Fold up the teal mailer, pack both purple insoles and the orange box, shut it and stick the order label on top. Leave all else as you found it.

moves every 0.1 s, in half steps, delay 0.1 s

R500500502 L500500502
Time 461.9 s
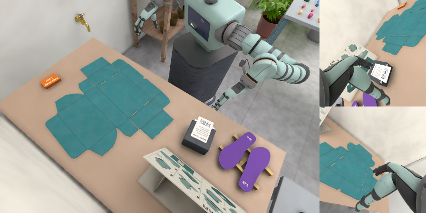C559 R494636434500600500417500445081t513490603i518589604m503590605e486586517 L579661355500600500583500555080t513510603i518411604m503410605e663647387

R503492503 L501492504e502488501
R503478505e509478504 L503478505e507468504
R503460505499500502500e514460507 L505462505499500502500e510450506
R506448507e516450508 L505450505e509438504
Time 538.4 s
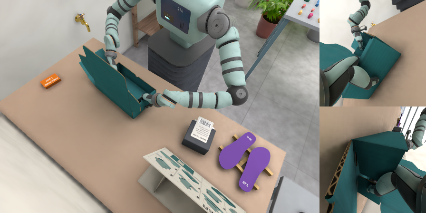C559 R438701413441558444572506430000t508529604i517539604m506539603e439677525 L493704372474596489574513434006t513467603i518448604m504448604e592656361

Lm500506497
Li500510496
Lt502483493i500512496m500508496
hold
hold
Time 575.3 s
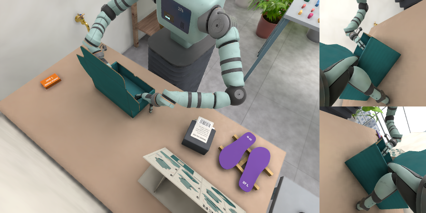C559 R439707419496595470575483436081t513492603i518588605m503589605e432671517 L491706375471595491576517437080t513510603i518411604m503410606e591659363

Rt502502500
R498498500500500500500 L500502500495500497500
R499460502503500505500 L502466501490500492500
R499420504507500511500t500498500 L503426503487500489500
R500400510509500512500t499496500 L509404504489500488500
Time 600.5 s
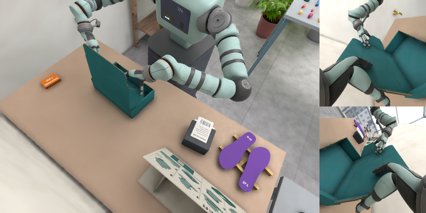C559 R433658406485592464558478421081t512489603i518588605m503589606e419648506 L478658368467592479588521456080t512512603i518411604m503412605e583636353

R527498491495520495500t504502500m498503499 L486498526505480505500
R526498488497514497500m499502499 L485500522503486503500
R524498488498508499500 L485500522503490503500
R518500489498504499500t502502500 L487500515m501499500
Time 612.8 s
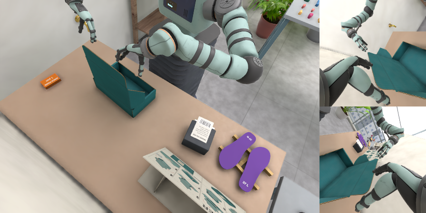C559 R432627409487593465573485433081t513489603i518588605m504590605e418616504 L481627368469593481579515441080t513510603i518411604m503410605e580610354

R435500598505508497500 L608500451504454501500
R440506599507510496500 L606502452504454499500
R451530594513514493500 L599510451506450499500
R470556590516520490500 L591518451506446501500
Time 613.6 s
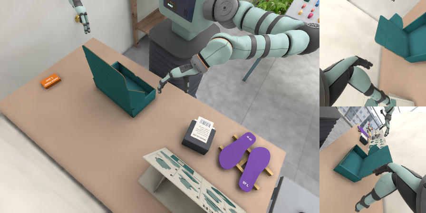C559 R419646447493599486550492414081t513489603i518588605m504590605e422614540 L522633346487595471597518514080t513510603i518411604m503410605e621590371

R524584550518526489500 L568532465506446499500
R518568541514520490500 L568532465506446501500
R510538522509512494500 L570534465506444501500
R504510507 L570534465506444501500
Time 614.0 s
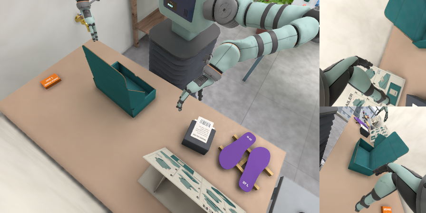C559 R423662456499600498534499406081t513489603i518588605m504590605e426614549 L536639339497596472586517548080t513510603i518411604m503410605e626581379

L570534465504444499500
R502500500 L569532463504444499500
L569532463506446501500
L570534465506446501500
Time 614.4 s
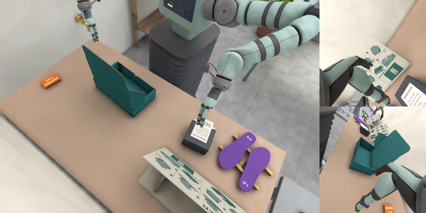C559 R424663457500600500533500405081t513489603i518588605m504590605e427613550 L553647330509597478555514583080t513510603i518411604m503410605e627579381

L570534465506444499500
L569534463506444499500
L569534463506444501500
L570534465506444501500
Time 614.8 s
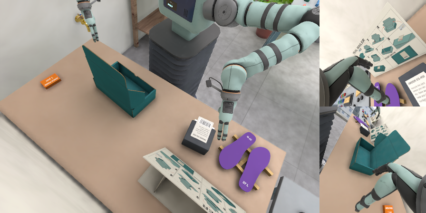C559 R424663457500600500533500405081t513489603i518588605m504590605e427613549 L568654321516598488516510598080t513510603i518411604m503410605e627581379

L570534465506444499500
L572534464506446499500
L572536464506446501500
L570536465506444501500
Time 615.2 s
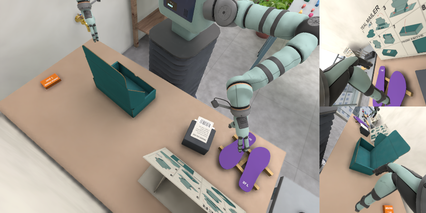C559 R424663457500600500533500406081t513489603i518588605m504590605e427613549 L582660314518598498480506598080t513510603i518411604m503410605e626587376

L569536463506444501500
L571538462506446499500
L575548461506448499500
L579560460504452501500
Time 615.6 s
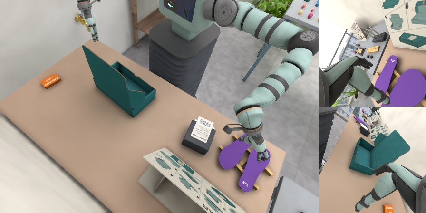C559 R424663457500600500533500406081t513489603i518588605m504590605e427613549 L598668306517598510442502581080t513510603i518411604m503410605e625597372

L573578464502468501500
L564584468502484500500
L544566479
L522540490
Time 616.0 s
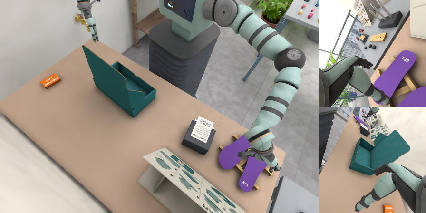C559 R424663457500600500533500406081t513489603i518588605m504590605e427613550 L614683298513598516423500564080t513510603i518411604m503410605e621611368

L506518499
hold
hold
hold
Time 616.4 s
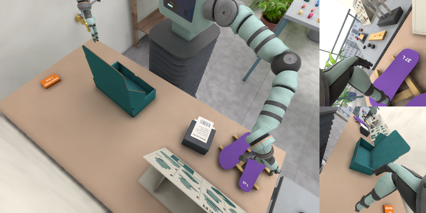C559 R424663457500600500533500406081t513489603i518588605m504590605e427613549 L617688296513598516423500564080t513510603i518411604m503410605e620615367

hold
hold
hold
L500500500
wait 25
L500508502
L500544498500498500500
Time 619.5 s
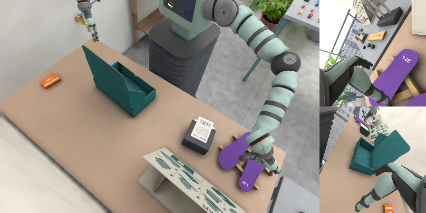C559 R424663457500600500533500406081t513489603i518588605m504590605e427613549 L617688296513598516423500564080t513510603i518411604m503410605e619615367

L499580496e469550489
L497574497498498500500e471548491
L500546498498498500500
L500522500
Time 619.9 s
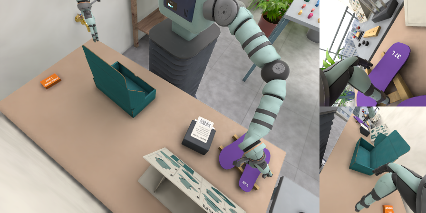C559 R424663457500600500533500406081t513489603i518588605m504590605e427613549 L616702295513598516422500563080t513510603i518411604m503410605e615623366

L500506502
hold
hold
hold
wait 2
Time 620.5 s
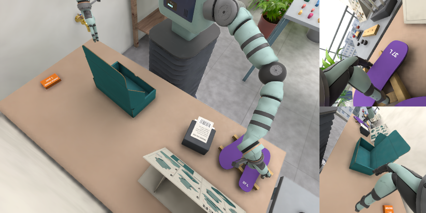C559 R424663457500600500533500406081t513489603i518588605m504590605e427613549 L616704295513598516422500562080t513510603i518411604m503410605e613626366

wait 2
Lt500497501i500501500m500502500
Lt500490501i500505501m500506500
Li500506501
Li500507500m500505500
Lt500494500i500505500m500505500
Lm500505500
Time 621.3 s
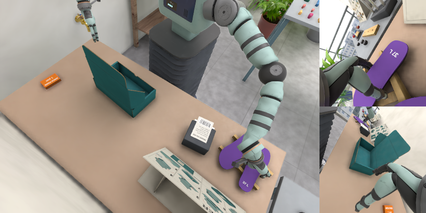C559 R424663457500600500533500406081t513489603i518588605m504590605e427613549 L616704295513598516422500562071t513501604i518418605m503415605e613626365

Lt500497500m500501500
Lt500491501i500506501m500502501
Lt500485500i500511501m500505500
Lt500480500i500513501m500507500
Lt500481500
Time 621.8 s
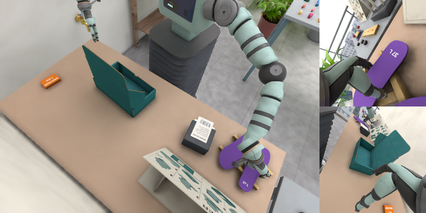C559 R424663457500600500533500406081t513489603i518588605m504590605e427613549 L616704295513598516422500562069t513500604i518419605m503417605e613626366

Li499513501m500507500
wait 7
L500488500
L500472500
L500442502500506500500
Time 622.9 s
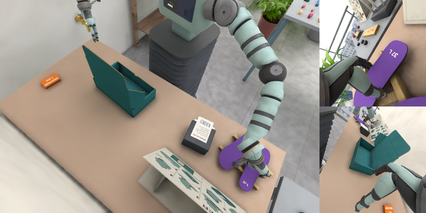C559 R424663457500600500533500406081t513489603i518588605m504590605e427613549 L616703295513598516422500562067t513499604i517420605m503418605e614625366

L497410505500514500500
L478406520500522500500
L452420540500530500500
L427446557500532500500
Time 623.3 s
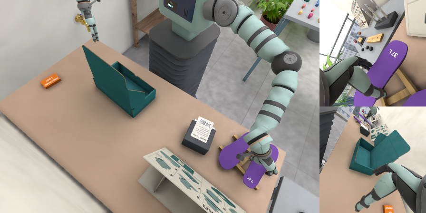C559 R424663457500600500533500406081t513489603i518588605m504590605e427613549 L614687296514598514429500570067t513499604i517420605m503418605e621612368

L413474566502532500500
L406490570502530501500
L406498570502530501500
L406498572502530501500
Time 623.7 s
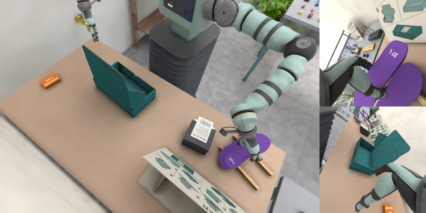C559 R424663457500600500533500405081t513489603i518588605m504590605e427614549 L599679308518598510445501584067t513499604i517420605m503418605e624601371

L406498572500530502500
L406498572500530500500
L404500573502530500500
L404500571502530501500
